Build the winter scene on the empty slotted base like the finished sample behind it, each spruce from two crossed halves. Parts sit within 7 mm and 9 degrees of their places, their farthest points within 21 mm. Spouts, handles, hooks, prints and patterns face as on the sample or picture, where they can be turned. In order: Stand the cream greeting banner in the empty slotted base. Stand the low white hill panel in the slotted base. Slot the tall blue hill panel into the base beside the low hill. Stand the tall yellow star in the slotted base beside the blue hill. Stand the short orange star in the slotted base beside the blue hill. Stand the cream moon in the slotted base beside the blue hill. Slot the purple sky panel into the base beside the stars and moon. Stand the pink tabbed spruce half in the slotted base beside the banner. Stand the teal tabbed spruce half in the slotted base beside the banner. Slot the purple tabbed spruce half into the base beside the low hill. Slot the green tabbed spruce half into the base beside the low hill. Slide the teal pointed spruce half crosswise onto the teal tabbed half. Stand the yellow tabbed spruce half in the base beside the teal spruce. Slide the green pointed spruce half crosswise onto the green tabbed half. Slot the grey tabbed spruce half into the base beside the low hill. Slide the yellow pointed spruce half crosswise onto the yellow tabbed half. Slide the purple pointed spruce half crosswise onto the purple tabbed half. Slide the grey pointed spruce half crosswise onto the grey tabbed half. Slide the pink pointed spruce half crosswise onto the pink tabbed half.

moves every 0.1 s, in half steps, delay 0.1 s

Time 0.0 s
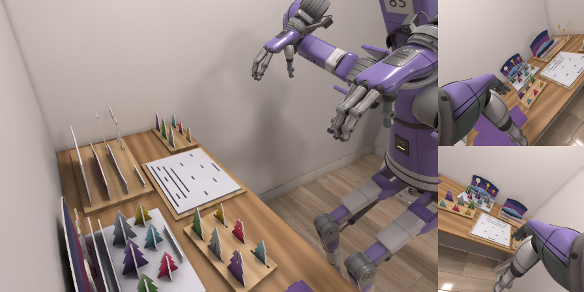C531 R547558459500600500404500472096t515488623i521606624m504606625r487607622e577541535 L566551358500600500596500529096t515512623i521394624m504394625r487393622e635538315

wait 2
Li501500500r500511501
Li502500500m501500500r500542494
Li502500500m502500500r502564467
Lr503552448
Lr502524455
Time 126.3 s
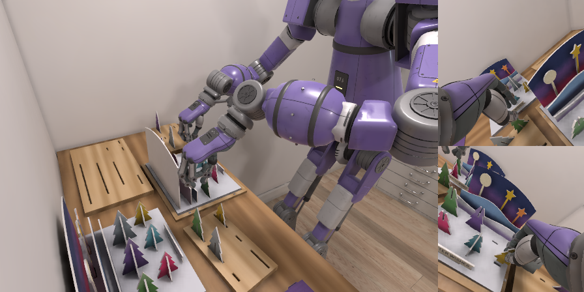C531 R479615453492600495416490447000t515540625i523553626m506554625r490542557e546575530 L491597371492600496589509545013t515467624i523439626m507439625r490460566e581544343

L498516464500472500500
L500518473500478500500
L500520483498486501500
L500518493498492501500
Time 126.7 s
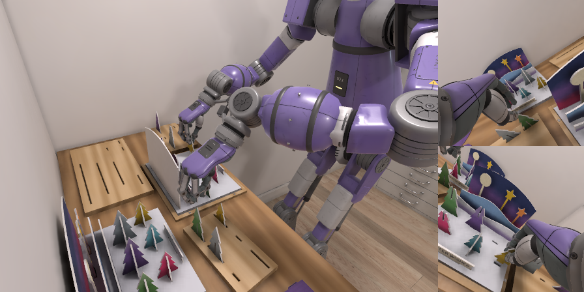C531 R479615453492600495416490447000t515540625i523553626m506554625r490542557e546575530 L491600364493600495580508559013t515467624i523439626m507439625r490460566e580545344

hold
L500504500
Rt503516494m499493497r499501499
hold
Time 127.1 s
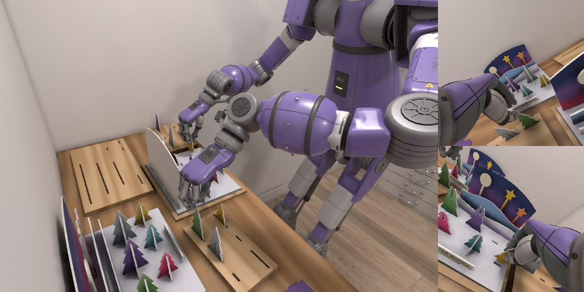C531 R479615453492600495416490447000t515540625i523553626m506554625r490542557e546575530 L491602363493600494578509562013t515467624i523439626m507439625r490460566e580547345

hold
hold
hold
L501500502
hold
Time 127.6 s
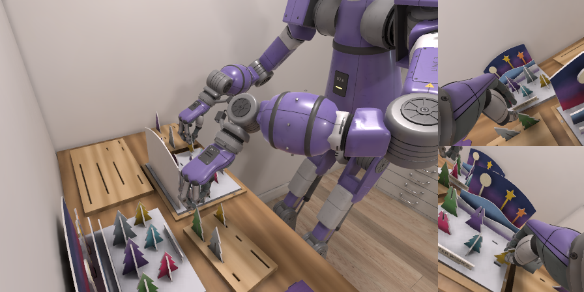C531 R479615453492600495416490447000t515540625i523553626m506554625r489543556e546575530 L491602363493600494578509562013t515467624i523439626m507439625r490460566e580547345

hold
hold
R502506499507502502500 L500514500502500499500
R500512497512502506500 L500530500
R500516497 L500542500
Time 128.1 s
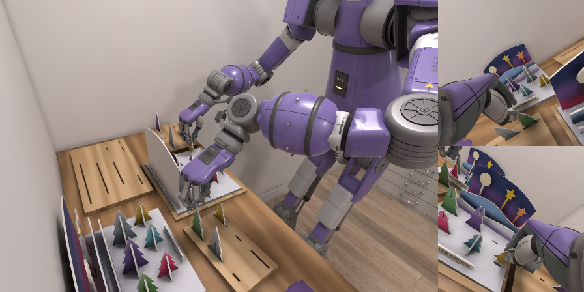C531 R479616453490600498415491448000t515540625i523553626m506554625r489543556e546576529 L491604364493600495578509562013t515467624i523439626m507439625r490460566e580548346

R502516499 L499542498
R501518502 L500536500
R500518500 L501524502
R500520500 L500512500
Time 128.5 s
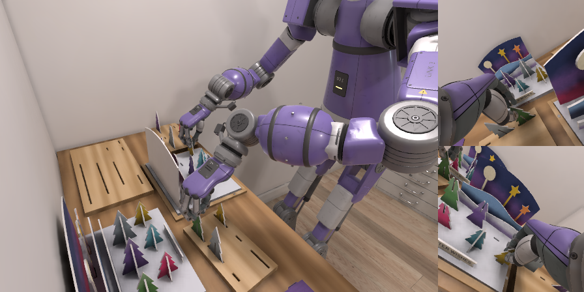C531 R479619453489599500415491448000t515540625i523553626m506554625r489543556e547577528 L491612363493600495578508562013t515467624i523439626m507439625r490460566e580551347

R500520500
R501516502
hold
R501508502502500499500
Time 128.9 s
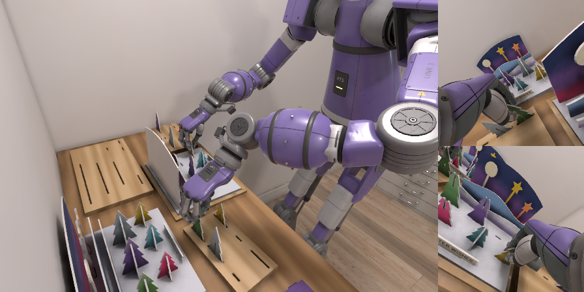C531 R479621453489599500415490448000t515540625i523553626m506554625r489543556e548578528 L491613363493600495578509562013t515467624i523439626m507439625r490460566e580552348

Ri498491496
hold
R500506500t502512496i499493497m500495498 Lt500498500i500504500m500503500
R500504500t501504499i499498500m500498500 L500502500t500495500i500506500m500505500
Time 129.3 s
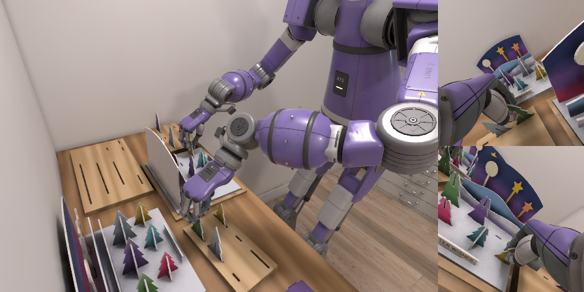C531 R479621453489599500415491448000t516540625i524553626m506554625r489543556e548578528 L491613363493600495578508562012t515467624i523440626m507439625r490460566e580552348

R500502500t500499500i500501500m500501500 L499504498i500506500m500505500
Rt500499500i499501500m500501500 Lt500496500i500507499m500506500
R500498500t500498500i500502500m500502500 L498498501t500496500i500506499m500506500
R500488500t500498500i500502500m500502500 L498490501t500496500m500505500
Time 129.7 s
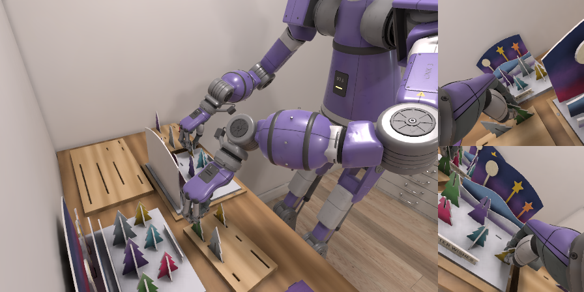C531 R479622453489599501415491448002t515538625i523555626m506555626r489543556e548578528 L491614363493600495578508562001t515463625i524447626m507446626r490460566e580552348

R500478500t500495500i500506500m500505500r500499502 L500480500t501495498i499502499m499501498
R498466501m500505499r500499505 L501472502500504500500t501490496i499504498m499503497r500500498e499480488
R497456502i500504499 L501466504500512500500t502485494i498506497m499505496r500500497
R487450512499500498500r501499505 L501466512500520500500t502487495
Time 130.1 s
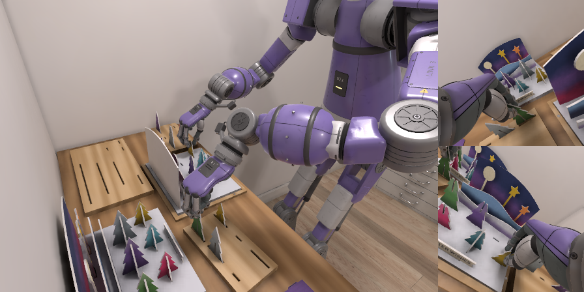C531 R479615453489599500415491448012t515534625i523560626m506560625r489542560e546576528 L491608364493600495580509559000t515461624i524447625m506447625r490460564e581549346

R472450523r501499505 L502468516502528499500i498507497r500500497
R454452536496500498500 L502470523502534499500r500500497
R442454545495500496500r500499503 L503470528500538500500
R440464549495500496500r500499502 L503474530500540500500r500499497
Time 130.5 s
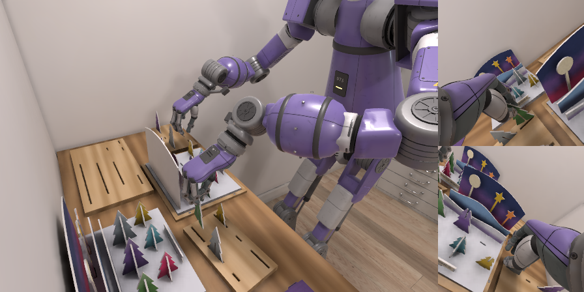C531 R471605460491600498415491448013t515533625i523561625m506561625r490541565e540570533 L492602368492600497592508539000t515460624i523448625m506447625r490460561e583545342

R443474547496500498500 L503474530500540500500
R451488538496500498500 L504476532500540500500
R463500527 L503476530501540502500r500499498
R480510517 L502476533503542500500e502472489
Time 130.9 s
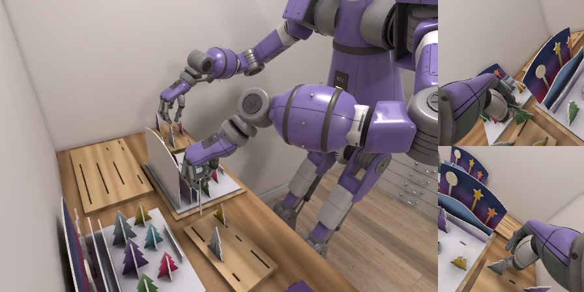C531 R460602468493600495415491448013t515533625i523561625m506561625r490540566e537566535 L492596375491600499599509511000t515460624i523448625m506447625r490459558e585541339

R492514506 L504478532502540499500
R498512501 L503478530500540500500t501488496r500499498
L503482530500540500500
L501480532503540500500
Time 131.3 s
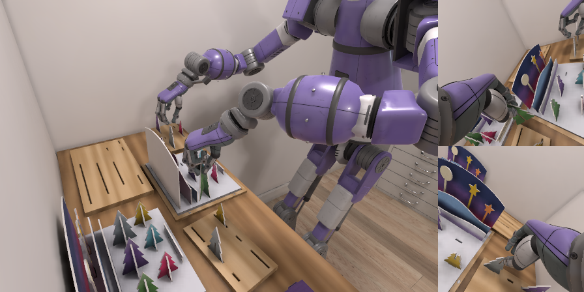C531 R459604468493600495415491448013t515533625i523561625m506561625r490540566e537566535 L493592382491600502598509481000t515461624i523448625m506447625r490457556e585536338

R500500500 L502482533502540499500
L503480535500540500500
L502482533500540500500
L504484532500540500500
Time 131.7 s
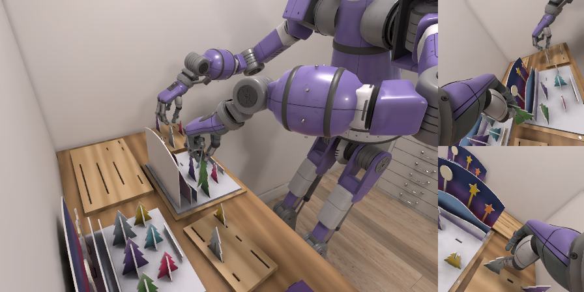C531 R459604468492600495415491448013t515533625i523561625m506561625r490540566e537566535 L493588389493600504589509454000t514461624i523448625m506447625r490457555e582532338

L502486533501540502500
L503486535501542502500
L505490534502540499500
L502492533500538500500
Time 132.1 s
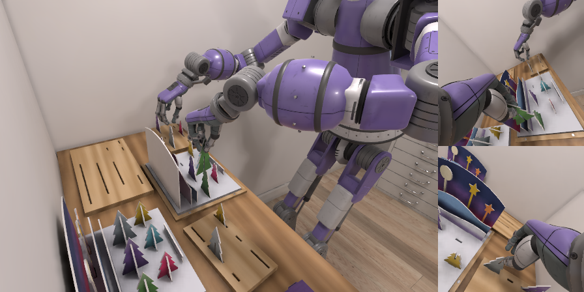C531 R459604468492600496415491448013t515533625i523561625m506561625r490540566e537566535 L494585396494600507571510431000t514461624i523448625m506447625r490457555e578532341

L501496529500534500500e476500515
L502502523500528500500
L500506517500522500500
L502514509500514500500
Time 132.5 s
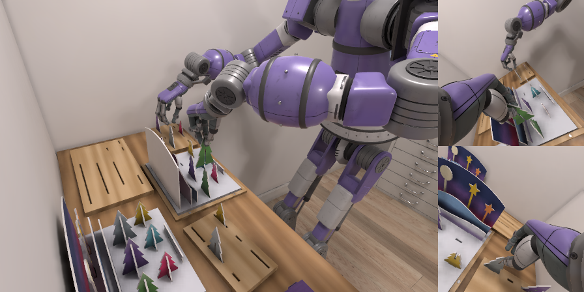C531 R459604468492600495415491448013t515533625i523561625m506561625r490540566e537566535 L494585401495600508555509417000t514461624i523448625m506447625r490457555e574533344

L501514504500508500500
L501510502
hold
hold
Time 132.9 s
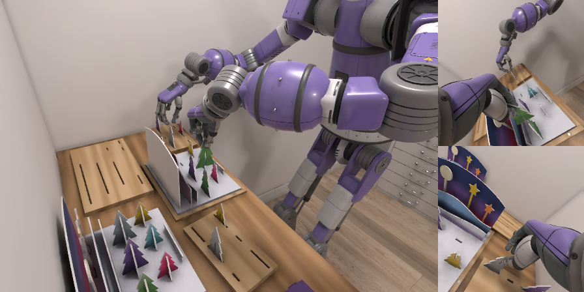C531 R459604468492600495415491448013t515533625i523561625m506561625r490540566e537566535 L495587402496600508552510415000t514461624i523448625m506447625r490457555e573534344

R498518501499498498500 L499506498499496496500
R498538501 L496510498498492491500
R500552500 L497512500500492493500
R500554500 L497512500
